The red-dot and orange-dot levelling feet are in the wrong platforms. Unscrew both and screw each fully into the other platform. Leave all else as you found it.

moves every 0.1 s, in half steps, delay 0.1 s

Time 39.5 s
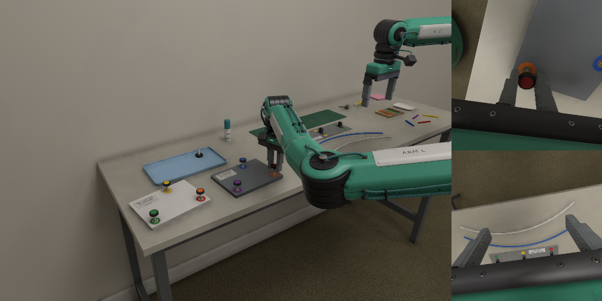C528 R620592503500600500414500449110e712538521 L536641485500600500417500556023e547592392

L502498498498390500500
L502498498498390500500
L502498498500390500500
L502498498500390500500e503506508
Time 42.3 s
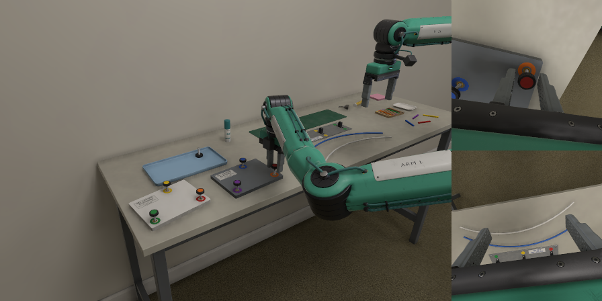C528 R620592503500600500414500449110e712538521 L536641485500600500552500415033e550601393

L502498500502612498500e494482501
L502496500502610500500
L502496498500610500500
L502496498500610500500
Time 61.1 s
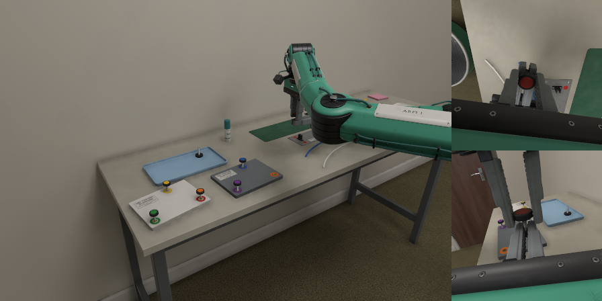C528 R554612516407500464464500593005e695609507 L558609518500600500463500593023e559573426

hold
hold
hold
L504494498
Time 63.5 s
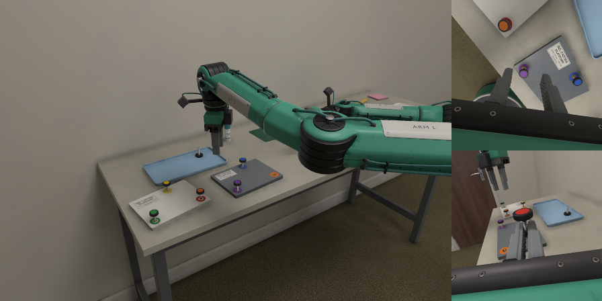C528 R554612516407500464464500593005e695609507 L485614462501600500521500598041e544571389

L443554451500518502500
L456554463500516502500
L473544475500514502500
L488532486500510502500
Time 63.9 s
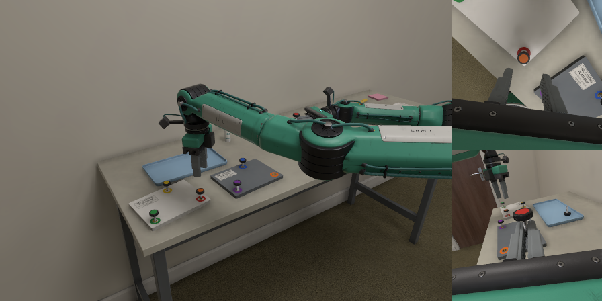C528 R554612516407500464464500593005e695609507 L475624454500600500532500595041e544573390

L497514494
hold
hold
hold
hold
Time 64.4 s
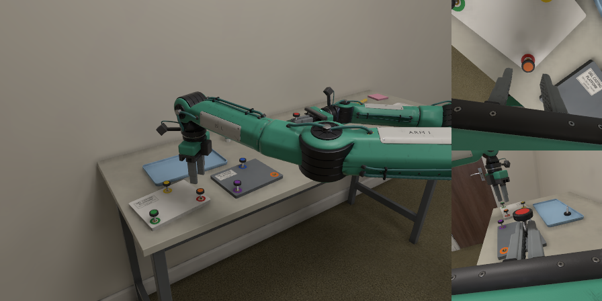C528 R554612516407500464464500593005e695609507 L474628453500600500535500594041e545575391

hold
hold
L506496499
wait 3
L506510501500506500496
L508526501500514500500
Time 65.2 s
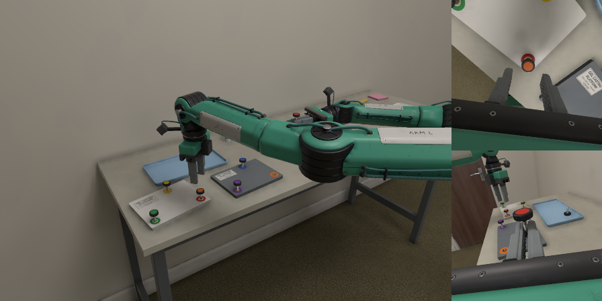C528 R554612516407500464464500593005e695609507 L474628453500600500535500594041e544575390

L508546501500522500500
L506556501502524500496
L504550500502520500500
L502532498500514500500
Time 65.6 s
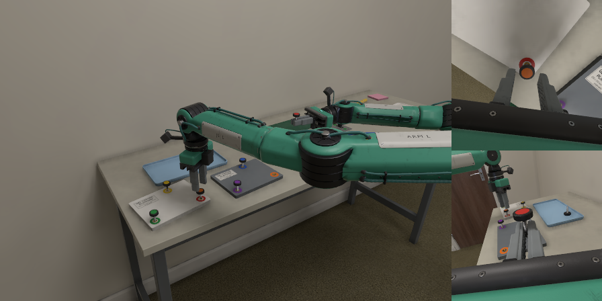C528 R554612516407500464464500593005e695609507 L475637453500600500548500588033e545580391

L504512498500508500500
hold
L504496498
hold
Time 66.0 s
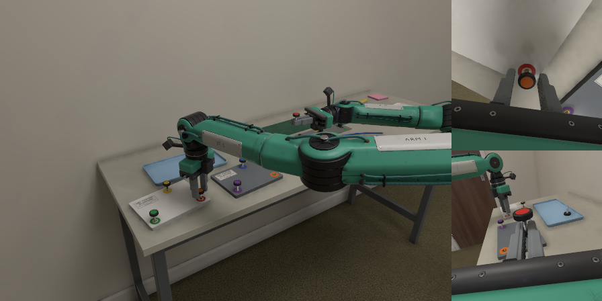C528 R554612516407500464464500593005e695609507 L474642453500600500554500584033e545582392

L504498498500500500495
L504498498500496500500
L506500499500486502495
L506498499500448502500e499498510
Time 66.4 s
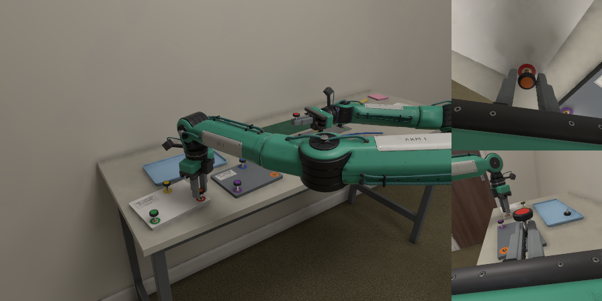C528 R554612516407500464464500593005e695609507 L474642453500600500552500586024e545582392

L504498498500410500495
L504498498500392500500
L504498498500388500495
L504498498500388498500
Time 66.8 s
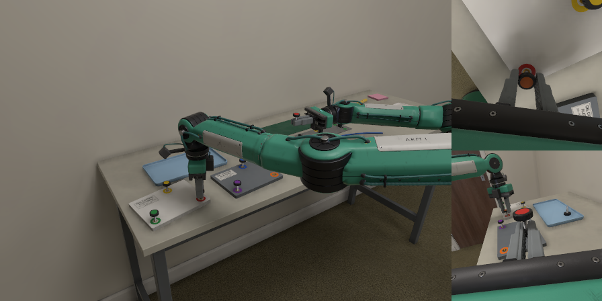C528 R554612516407500464464500593005e695609507 L475642453500600500489500599023e545582391

L504498498500388498500e504498515
L504498498500388500504
L504498498498388500500
L504498498500388500500
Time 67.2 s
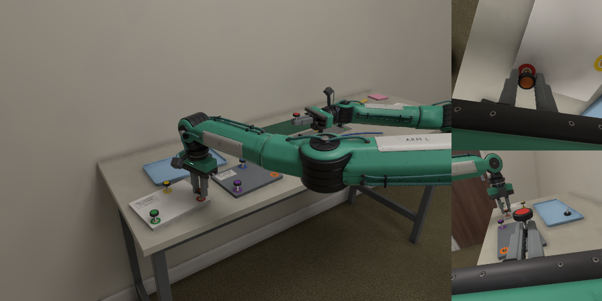C528 R554612516407500464464500593005e695609507 L475642453500600500413500549023e545582391

L504498498500388500500
L504498498500388498500
L504498498500388498500e502498518
L504498498500390498500
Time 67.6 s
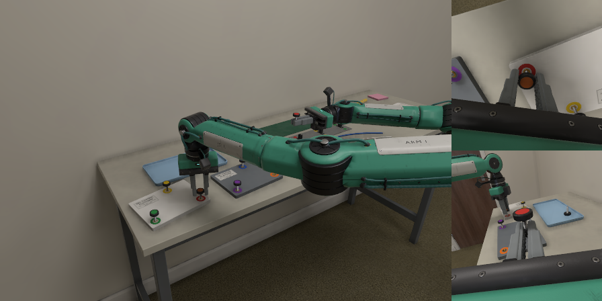C528 R554612516407500464464500593005e695609507 L475642453500600500402500479023e545583391

L502498498500388498500
L502498498500388498500
L504496498500388498500
L504496498500388498500
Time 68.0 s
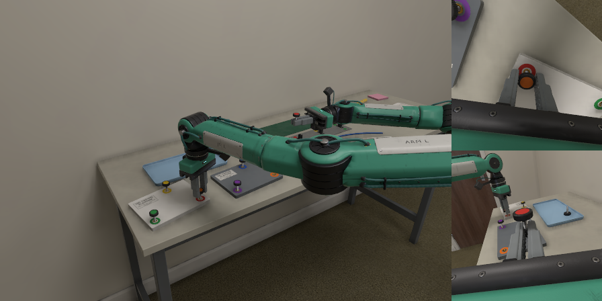C528 R554612516407500464464500593005e695609507 L475642453500600500451500413023e545583391

L504496498500390500500e503500512
L504496498500390500500
L504498498500388500500
L504496498500388500500
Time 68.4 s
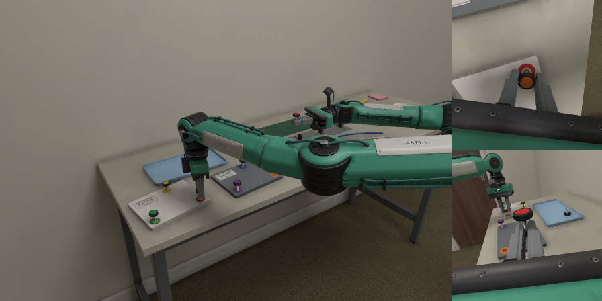C528 R554612516407500464464500593005e695609507 L474642453500600500541500409023e546584392

L504496498500388500500e503498512
L504496498500388500500
L506496497500388498500
L506496499500390498500
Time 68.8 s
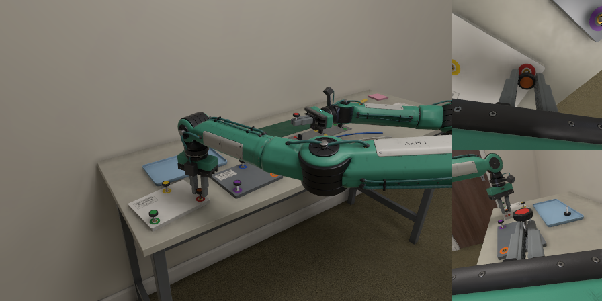C528 R554612516407500464464500593005e695609507 L474642453500600500595500469023e546584391

L504498498500390500500
L504496498500388500500e500498516
L504496498500396498500
L504498498500434498500
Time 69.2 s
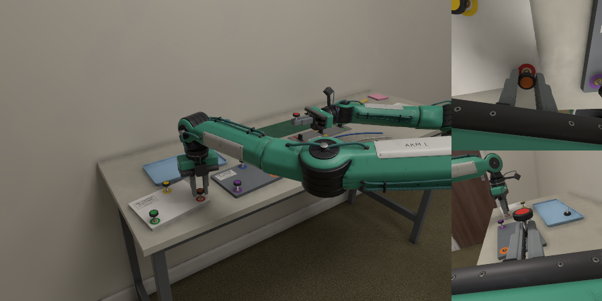C528 R554612516407500464464500593005e695609507 L474642453500600500592500539023e546585391

hold
L506498499500496500500
hold
hold
